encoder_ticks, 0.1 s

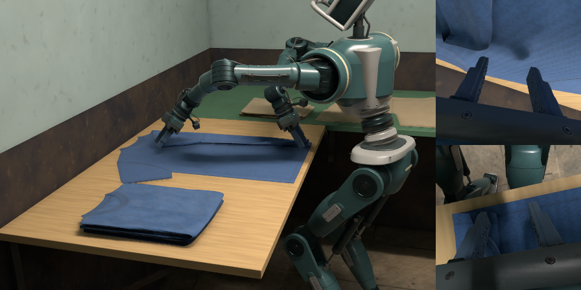R joints 95 -20 -110 90 -53 72 -103, 166 131 838, -47 -17 -87, -35 94 1, 50. L joints 98 46 -125 80 57 -63 100, 607 426 838, 41 49 -77, -76 65 1, 50. Torso joints 335. Base. Camera -772 1792 1489, 59 -74 -33, -79 -62 -3
3129,1817,794,3074,1441,2865,876,50,3167,2569,626,2956,2697,1336,3185,50,335,0,0,2048

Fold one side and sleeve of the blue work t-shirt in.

3118,1793,825,3044,1432,2895,894,50,3186,2608,620,2968,2698,1345,3155,50,336,0,0,2048
